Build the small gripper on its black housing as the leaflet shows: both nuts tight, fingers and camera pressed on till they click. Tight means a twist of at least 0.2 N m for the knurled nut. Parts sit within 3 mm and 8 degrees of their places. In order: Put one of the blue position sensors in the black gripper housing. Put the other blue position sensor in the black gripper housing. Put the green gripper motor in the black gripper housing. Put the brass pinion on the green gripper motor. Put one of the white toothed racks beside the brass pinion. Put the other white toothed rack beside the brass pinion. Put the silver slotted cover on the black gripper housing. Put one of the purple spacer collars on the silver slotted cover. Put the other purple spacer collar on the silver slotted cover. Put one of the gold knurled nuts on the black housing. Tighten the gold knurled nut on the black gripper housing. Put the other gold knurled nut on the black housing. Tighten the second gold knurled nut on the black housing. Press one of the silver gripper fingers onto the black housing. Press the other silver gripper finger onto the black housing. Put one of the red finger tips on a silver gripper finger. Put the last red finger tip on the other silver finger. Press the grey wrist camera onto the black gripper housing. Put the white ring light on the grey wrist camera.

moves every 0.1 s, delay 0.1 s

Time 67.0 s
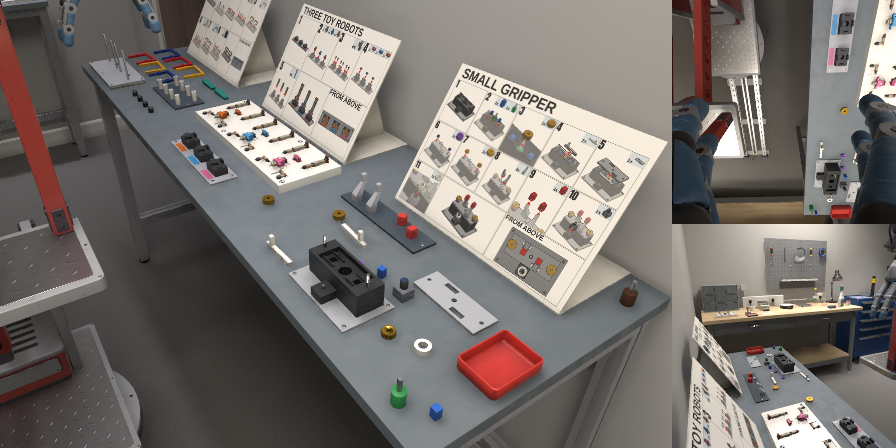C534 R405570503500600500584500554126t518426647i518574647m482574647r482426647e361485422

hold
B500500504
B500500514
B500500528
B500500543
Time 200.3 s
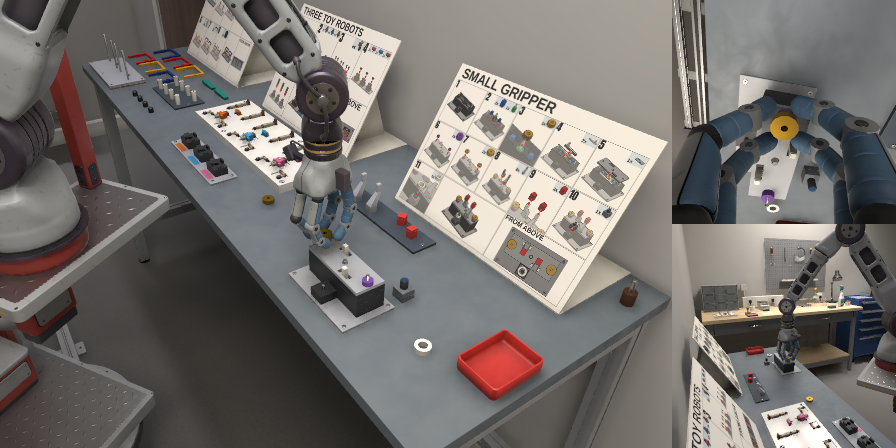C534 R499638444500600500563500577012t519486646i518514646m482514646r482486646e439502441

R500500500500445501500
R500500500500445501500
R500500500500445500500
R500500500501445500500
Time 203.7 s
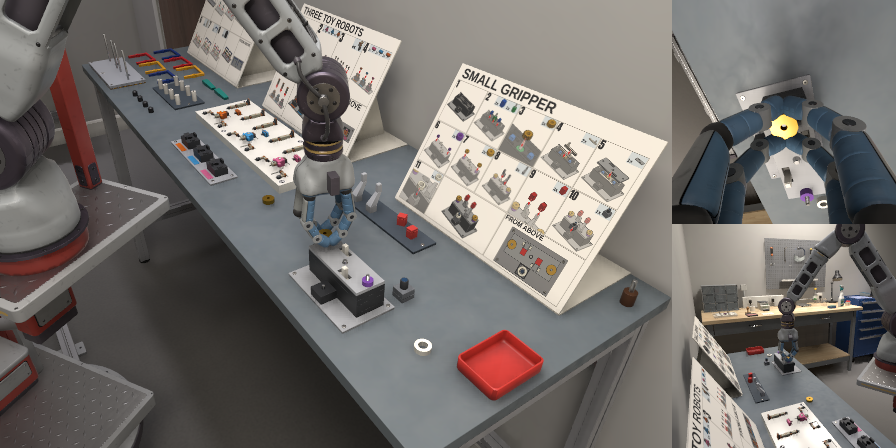C534 R499638444500600500597500524000t519494646i518505646m482507647r482496646e439502441

R499500501500559500500
R499500501500559500500
R499500500500559500500
R499500500500559500500
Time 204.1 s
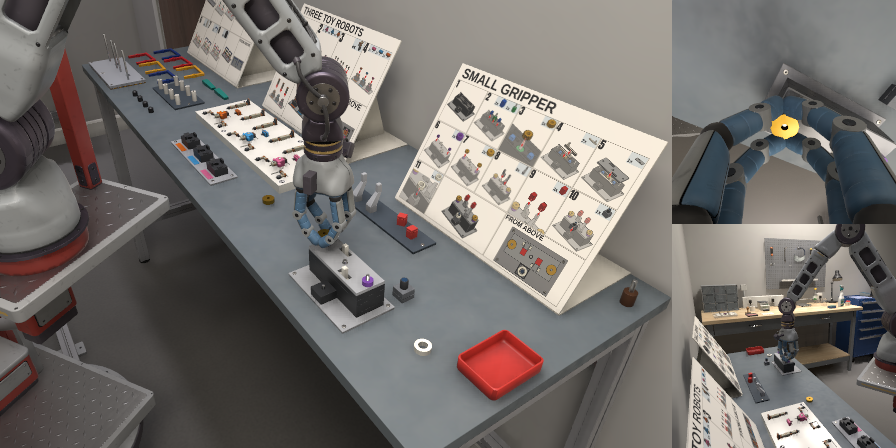C534 R499638444500600500583500445000t519494646i518505646m482507647r482496646e439502441

R500500500500559500500
R500500500499559500500
R500500500499559500500
R499500500500559500500
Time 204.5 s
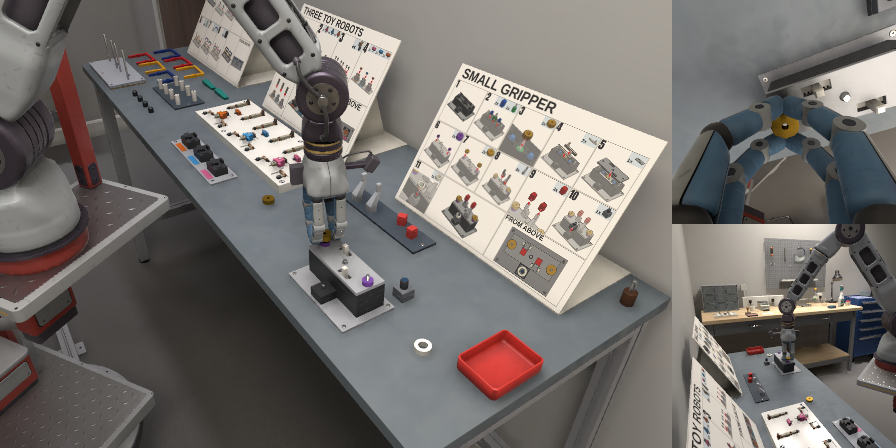C534 R499638444500600500516500401000t519494646i518505646m482506646r482495646e439502441

R499500500500559500500
R499500500500559500500
R499500500500559500500
R499500500500560500500
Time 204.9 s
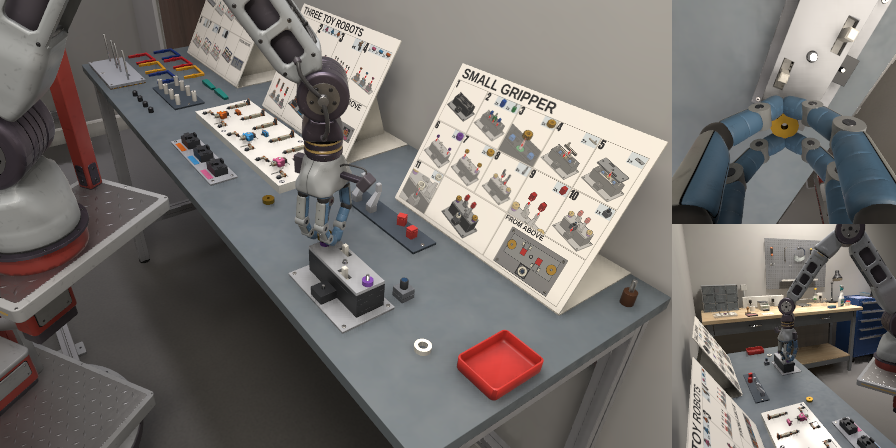C534 R499638444500600500438500422000t519494646i518505646m482506646r482495646e439502441

R499500501500547500500
R499500501500525500500
hold
hold
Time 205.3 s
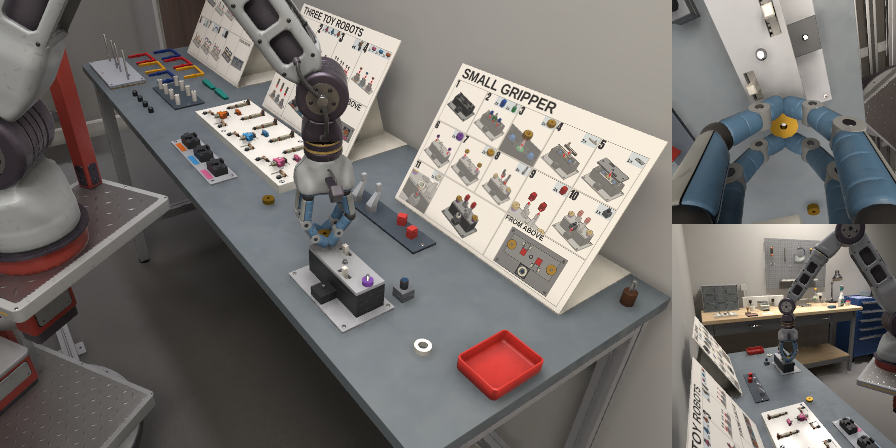C534 R499638444500600500404500473000t519494646i518505646m482506646r482495646e439502441

hold
R499500500500478501500t499508497i500489495m500489495r500511495
R499500500500456501500t499501498i500497497m500496497r500503497
R500500501500445500500t499494500i500506500m500505500r500494500
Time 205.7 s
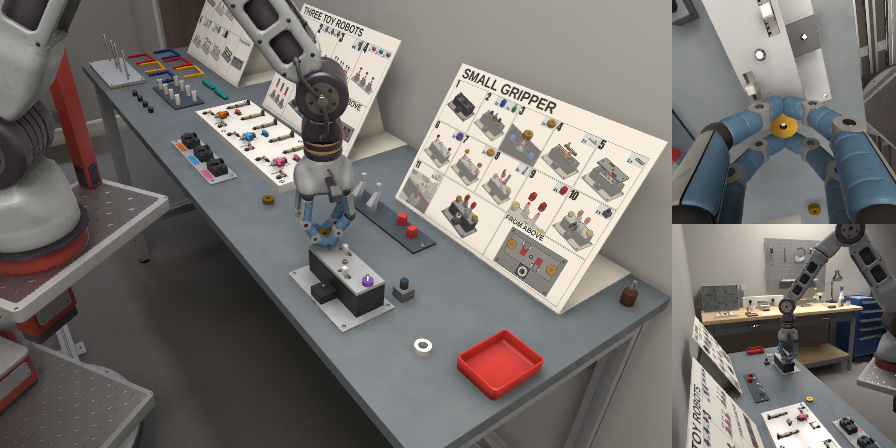C534 R499638444500600500406500466000t519494647i518505646m482506646r482495646e439502441

R500500501500444500500t500492500i500508500m500508500r500492500
R500500501500444500500t500491501i500509501r500493501
R500500500501444500500t500494501i500506501
R500500500501445500500t500499500i500502500
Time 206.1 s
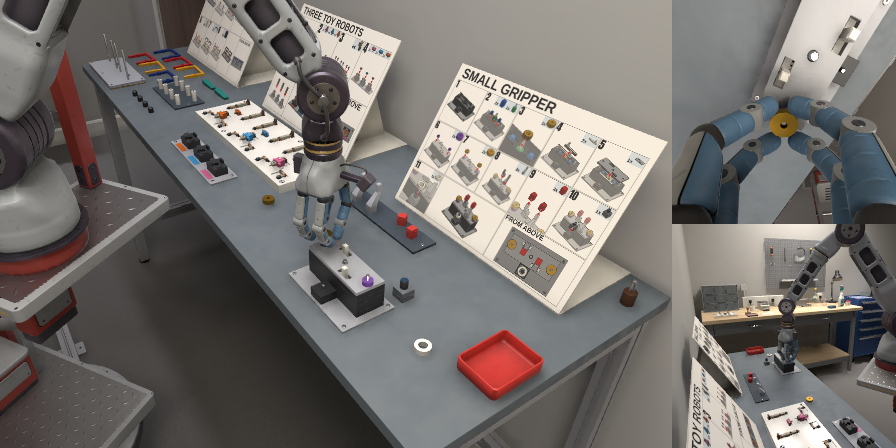C534 R499638444500600499457499410010t519487646i518513646m482512646r482488646e439502441

R500500500500445500500
R500500500500445500500i500499500
R500500500500445500500
R500500500501445500500
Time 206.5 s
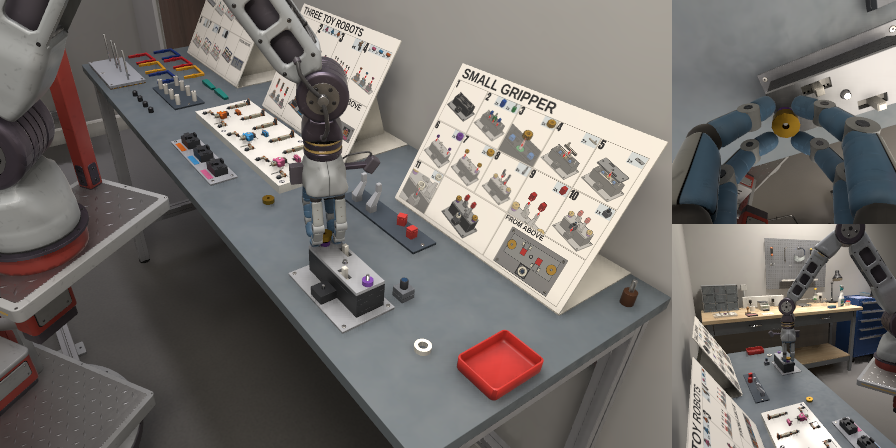C534 R499638444500600500533500405013t519485647i518515646m482514646r482486647e439502441

R500500500501444500500
R500500500500445500500
R500500500500445500500
R500500500500445500500
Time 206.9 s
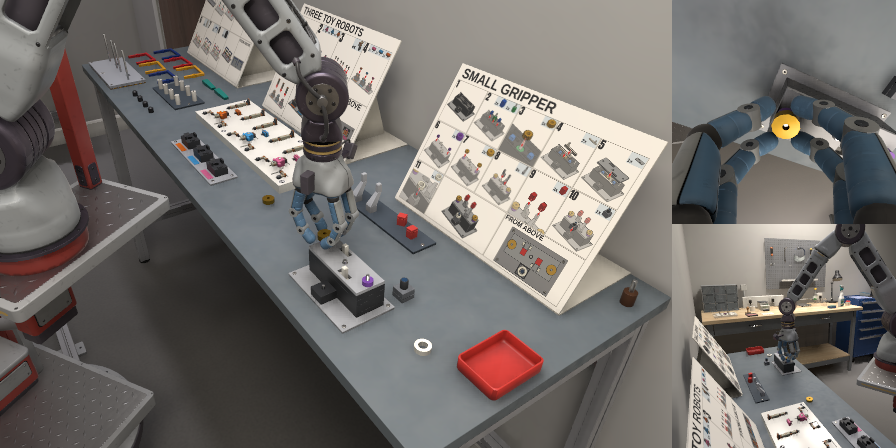C534 R499638444500600500590500455013t519486646i518514646m482514646r482486647e439502441

R501500499500445500500
R500500500500445500500
R500500500500445501500
R500500500500445501500
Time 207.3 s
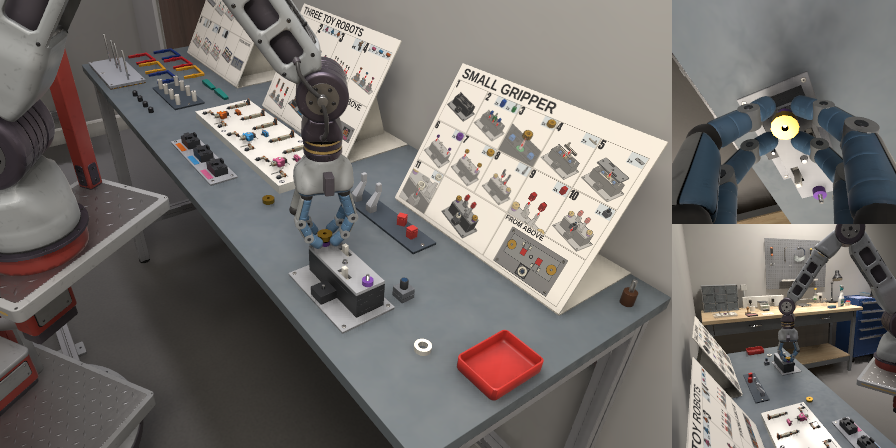C534 R499638444500600500595500531013t519486646i518514646m482514646r482486647e439502441

R501500500501445500500
R500500500501444500500
R500500500500444500500
R500500501500445500500
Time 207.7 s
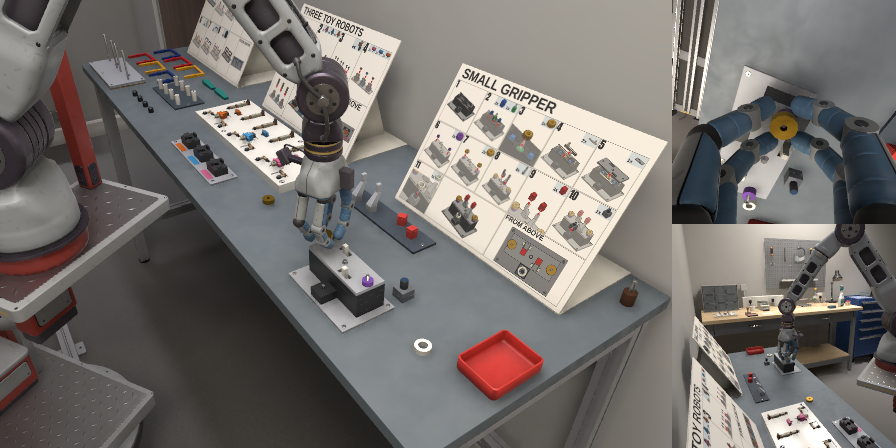C534 R499638444500600500546500589013t519486646i518514646m482514646r482486647e439502441

R500500500500445500500
R500500500500445500500
R500500500500445500500
R500500500500445500500
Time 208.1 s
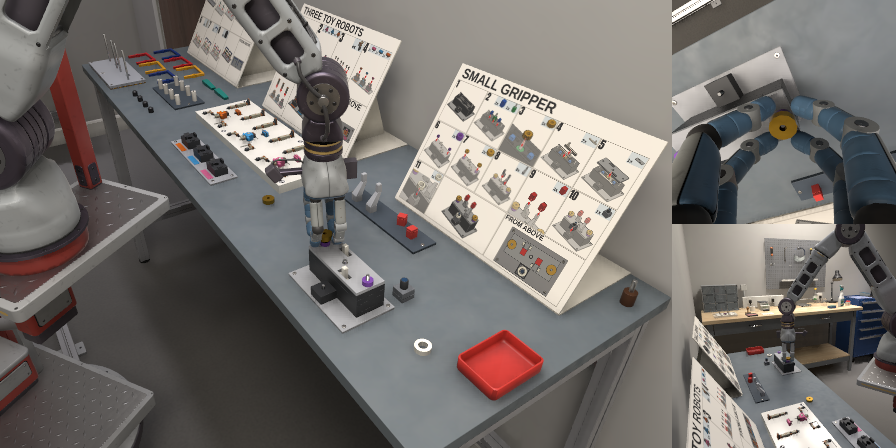C534 R499638444500600500471500596013t519486646i518514646m482514646r482486647e439502441

R500500500500445500500
R500500500500445500500
R500500500500448500500
R500500500500466500500
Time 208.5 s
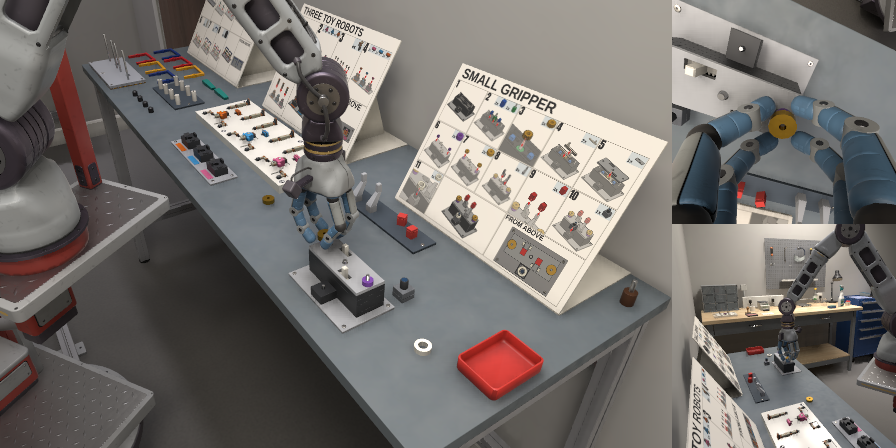C534 R499638444500600500412500548013t519486646i518514646m482514646r482486647e439502441

hold
R500500500500498500500
hold
Rt500501500i500499500m500499500r500502500
Rt500505500i500495500m500496500r500505500
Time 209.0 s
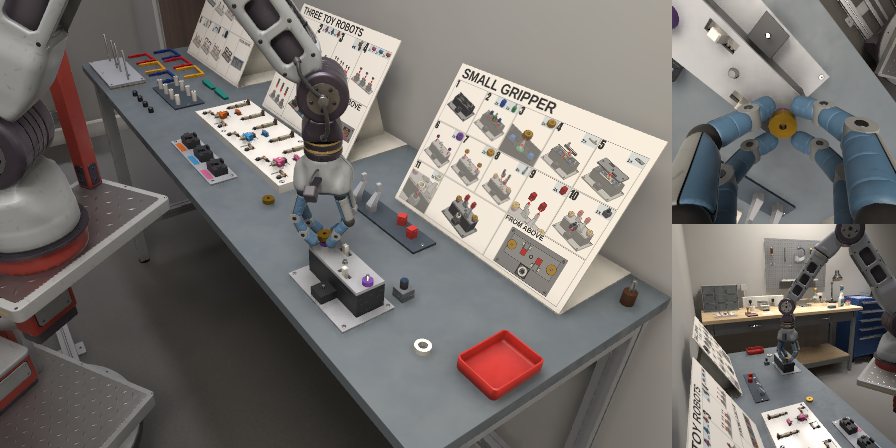C534 R499638444500600500402500520013t519486646i518514646m482514646r482486647e439502441

Rr500505500
Rt500505500i500495500m500496500r500505500
Rt500505500i500495500m500496500r500505500
Rt500505500i500495500m500496500r500505500
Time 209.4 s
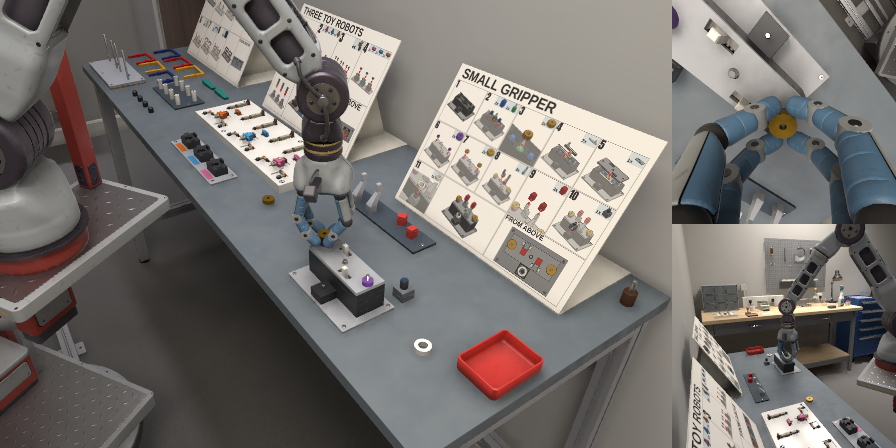C534 R499638444500600500402500520002t519491647i518509647m482510646r482492647e439502441

R500500500500504500500i500496500m500495500
R500500500500523500500t500502499i500497499m500497499r500504499
R499500500500544500500t500506497i500491496m500492497r500509496
R499500500500556500500
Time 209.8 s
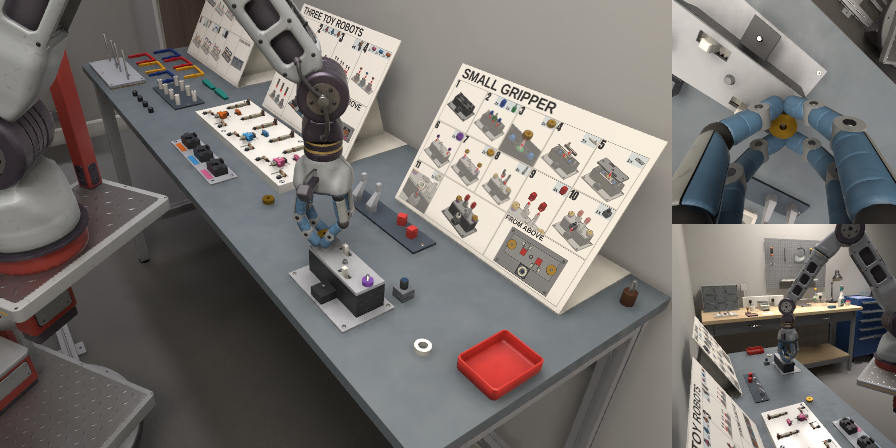C534 R499638444500600500408500539000t519493647i518507647m482507647r482494647e439502441

R500500500500559500500t500507497i500491496m500491496r500510495
R500500500500559500500t500508497i500490496m500490496r500510495
R500500500500559500500t500509497i500489495m500489495r500512495
R500500500500559500500t500509496i500487494m500487494r500513494
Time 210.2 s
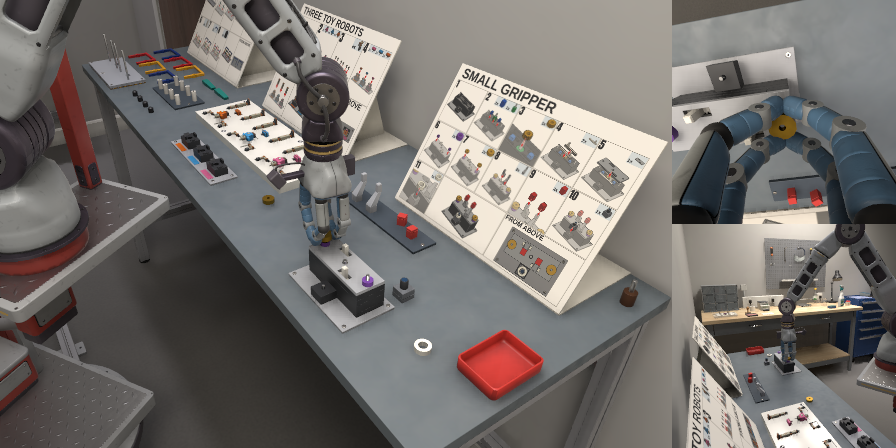C534 R499638444500600500466500594000t519494647i518506647m482507647r482496647e439502441

R500500500500559500500t499510495i500486493m500486493r500514493
R499500500500559500500
R499500500500559500500
R499500500500559500500
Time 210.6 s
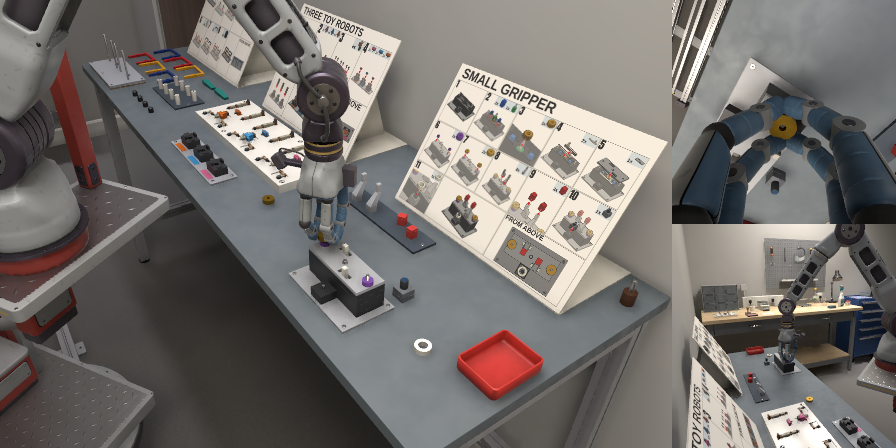C534 R499639444500600500546500589000t518495647i518506647m482507647r482496647e439502441

R499500500500560500500
R499500500500560500500
R498500500500559500500
R498500500500559500500
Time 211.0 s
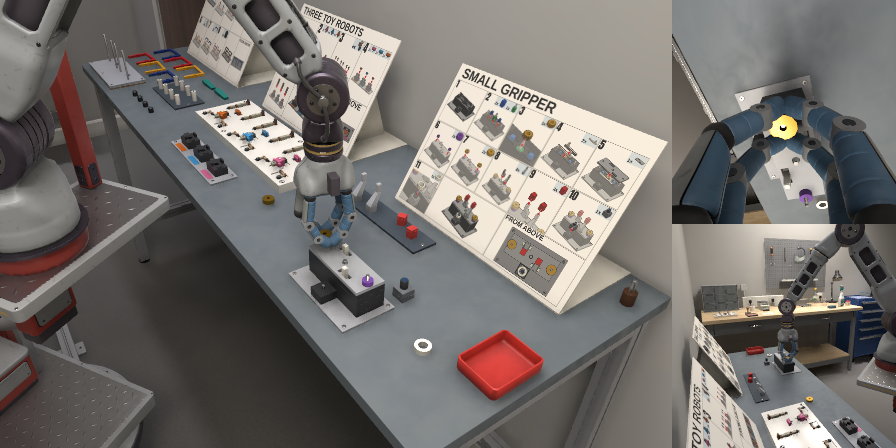C534 R499639444500600500597500525000t518495647i518506647m482507647r482496647e439502441

R499500500500559500500
R499500501500559501500i500485493
R499500501500559500500
R499500501500559500500
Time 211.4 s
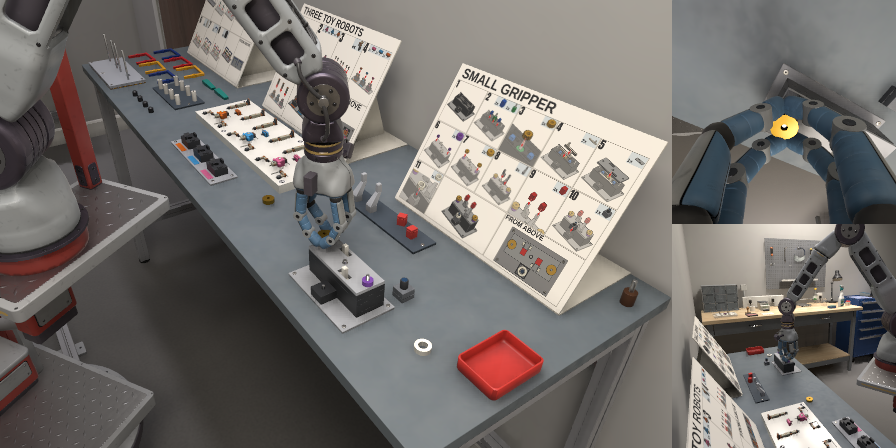C534 R499639444500600500584500446000t518495646i518506647m482507647r482497646e439502441

R499499501500559500500
R499500500500559500500
R499500500500559500500
R499500501500559500500
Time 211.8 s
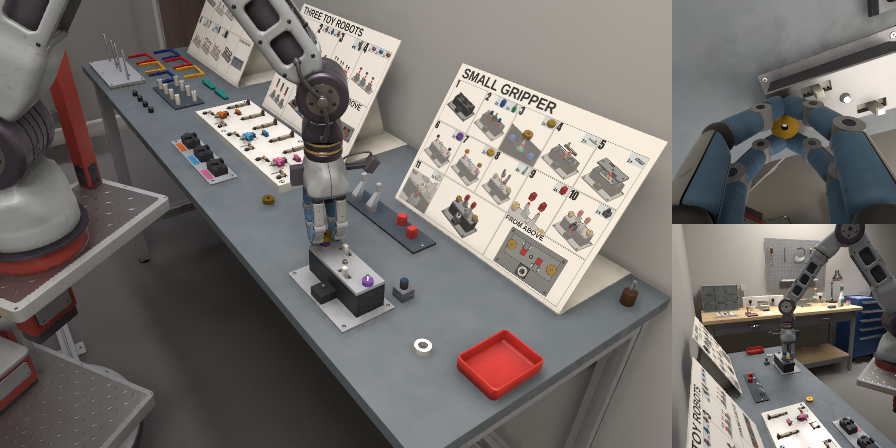C534 R499639444500600500517500401000t518495646i518506647m482507647r482496646e439502441

R499500501500560500500
R499500501500559500500
R499500500500559500500
R499500500500559501500
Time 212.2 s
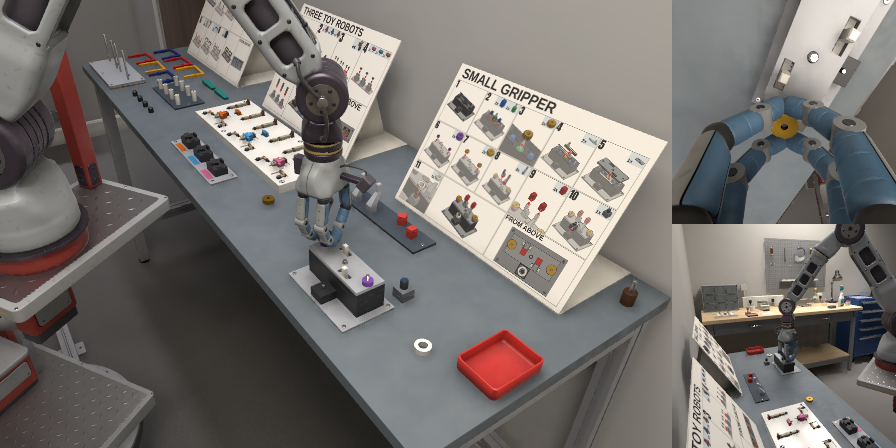C534 R499639444500600500439500421000t518495647i518506647m482507646r482496646e439502441

R499500501500556501500
R499500501499536500500
R499500501499515500500
hold
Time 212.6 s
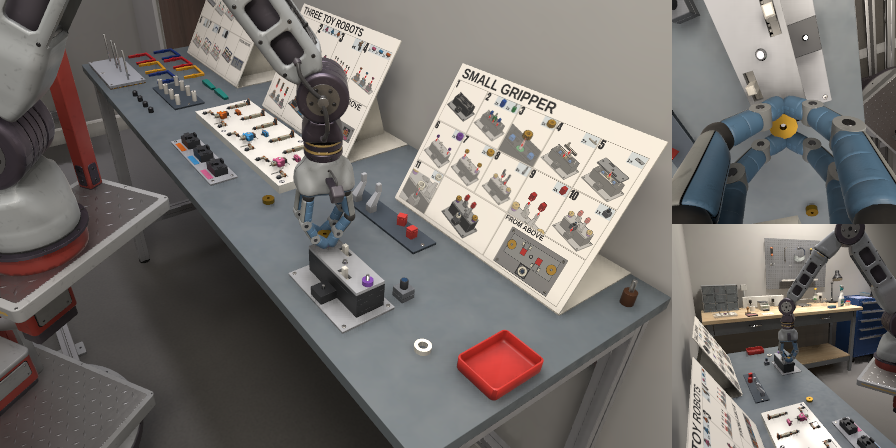C534 R499639444500600500404500472000t518495647i518506647m482507646r482496646e439502441

hold
R500500500500476500500i500486493
R500500500500453500500t500506497i500491496m500491496r500508496
R500500501501441500500t500497499i500501499m500500499r500498499
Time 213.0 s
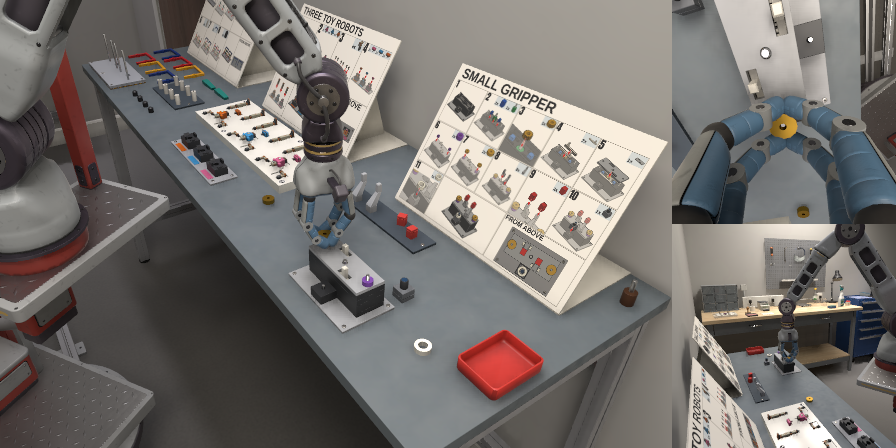C534 R499639444500600499411500455000t518495647i518506647m482507646r482496647e439502441

R500500501501440500500t500492500i500507500m500506500r500491500
R500500501500440500500t500492500i500507500m500507500r500491500
R500500501500440500500t500493501i500506500
R500500500500441500500t500497501
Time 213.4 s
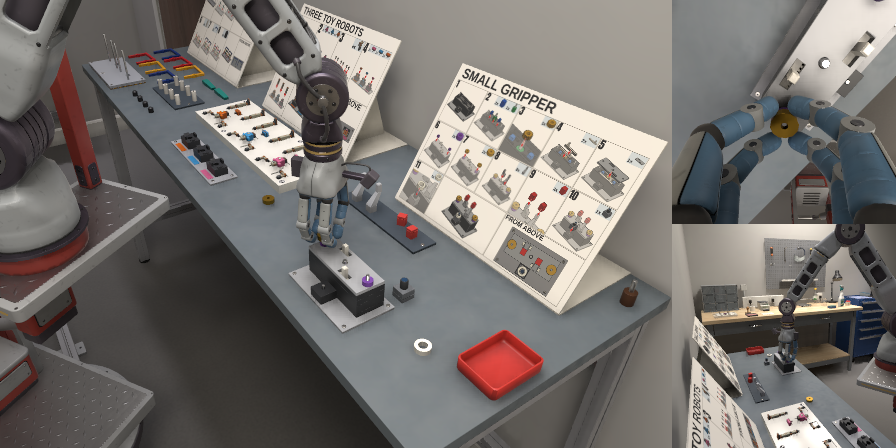C534 R499639444500600500474500404009t519487646i518512647m482512646r482488646e439502441

R500500500501441500500t500499500i500501500
R500499500500441500500
R500500500500441500500t500501500
R500500500500441500500
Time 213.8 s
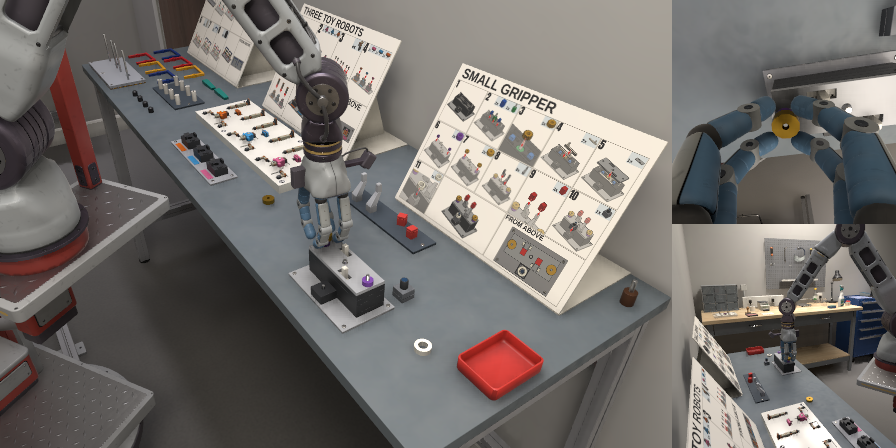C534 R499638444500600500553500415013t519486647i518514647m482514646r482486647e439502441

R500500500500441500500
R500500500500441500500
R500500500500441501500
R500500500500441501500
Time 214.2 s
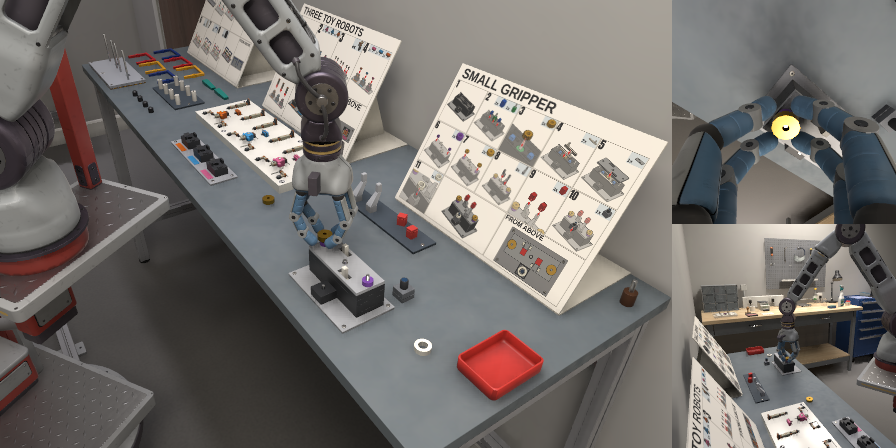C534 R499639444500600500598500482012t519486647i518514647m482514646r482486647e439502441

R500500500501441500500
R500500500501441500500
R500500500500441500500
R500500500500441500500
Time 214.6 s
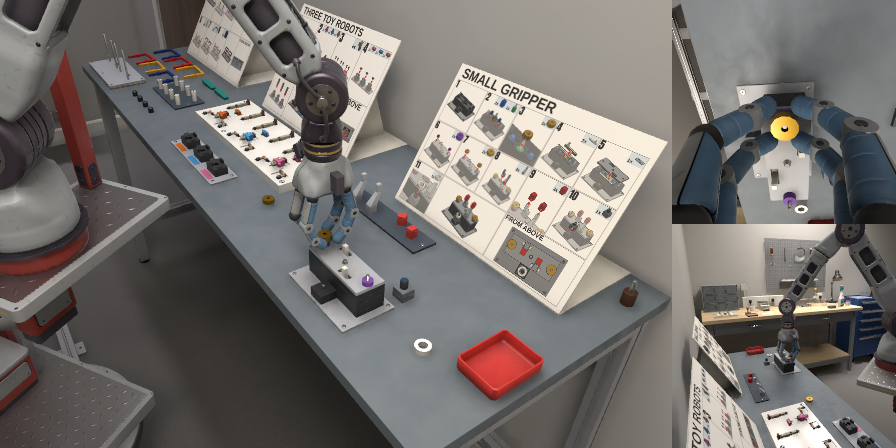C534 R499639444500600500580500561012t519486647i518514647m482514646r482486647e439502441

R500500500500441500500
R500500500500441500500
R500500500500441500500
R500500500500441500500
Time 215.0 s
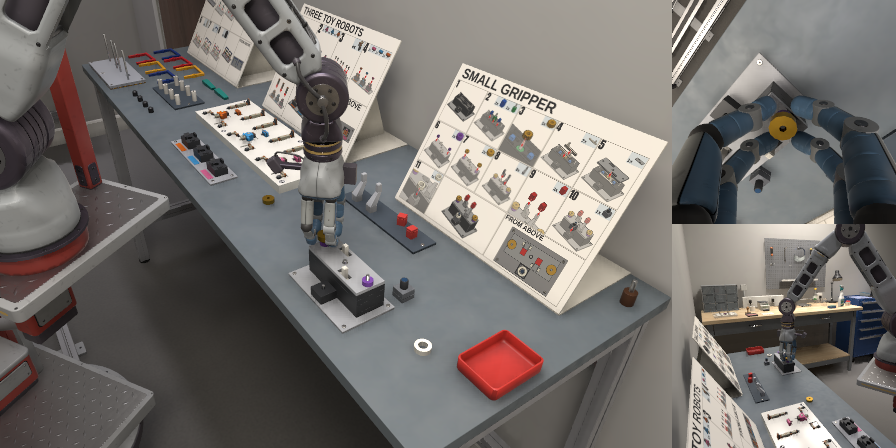C534 R499639444500600500509500600012t519486647i518514647m482514646r482486647e439502441

R500500500500441500500
R500500500500441500500
R500500500500441500500
R500500500500441500500
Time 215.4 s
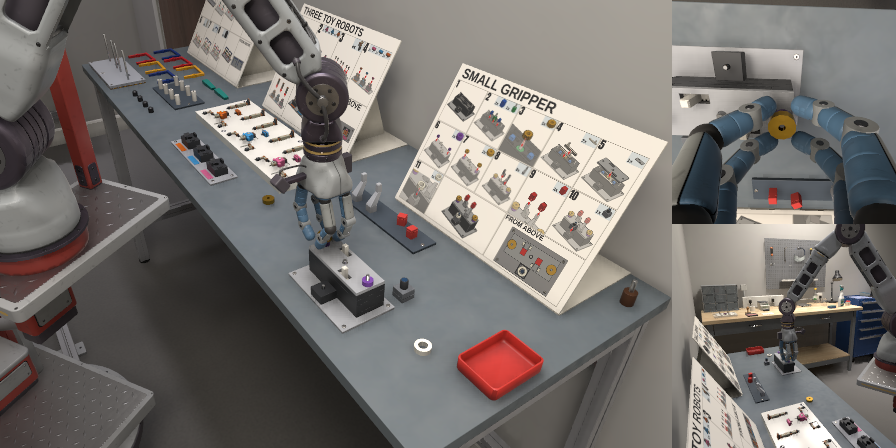C534 R499639444500600500433500574012t519486647i518514647m482514646r482486647e439502441

R500500500500445500500
R500500500500464500500
R500500500500485500500
hold
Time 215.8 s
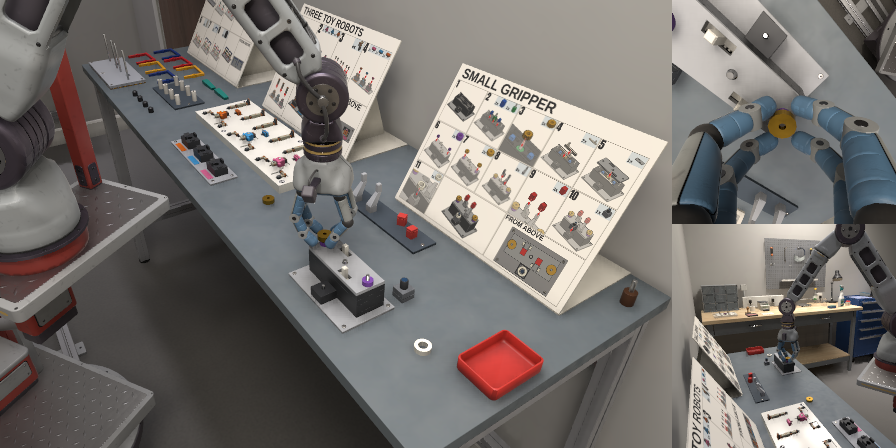C534 R499639444500600500402500520012t519486647i518514647m482514646r482486647e439502441

hold
Rt500502500i500498500m500499500r500502500
Rt500506500i500495500m500495500r500505500
Ri500495500
Rt500506500i500495500m500495500r500505500
Rt500505500i500495500m500495500r500505500
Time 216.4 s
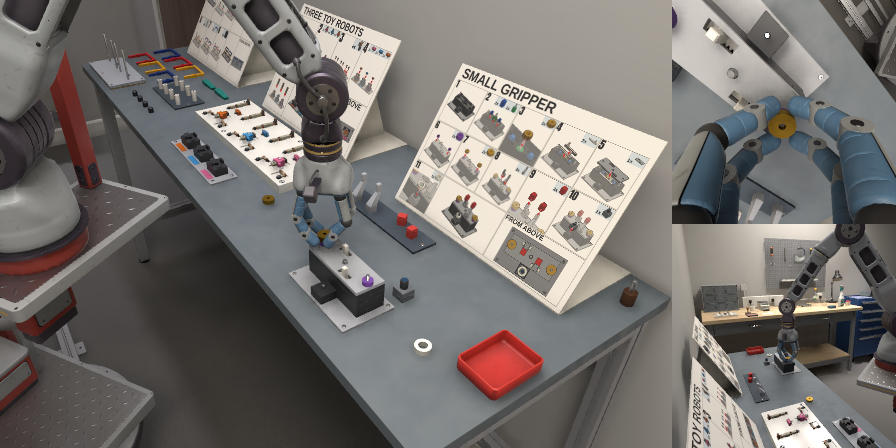C534 R499639444500600500402500520004t519491647i518511647m482511647r482490647e439502441

Ri500495500m500495500r500505500
R500500500500504500500t500502499i500498500m500499500r500501500
R500500500500523500500t500507497i500492497m500494497r500507497
R500500500500544500500m500493497
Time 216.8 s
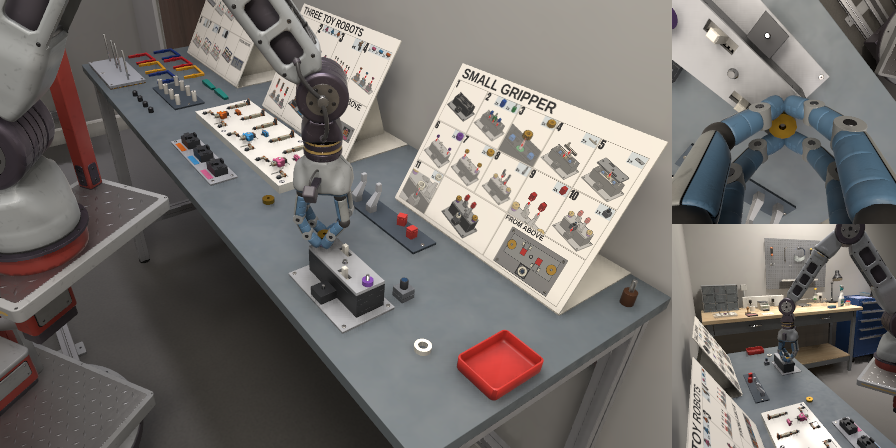C534 R499639444500600500402500521000t519494648i518507647m482507647r482493647e439502441

R500500500500556500500i500492496m500493497r500508497
R500500500500559500500t499508497i500491496m500492497r500508497
R500500500500559500500t499509496i500490495m500490496r500509496
R500500500500559500500t500509496i500488495m500489495r500510495
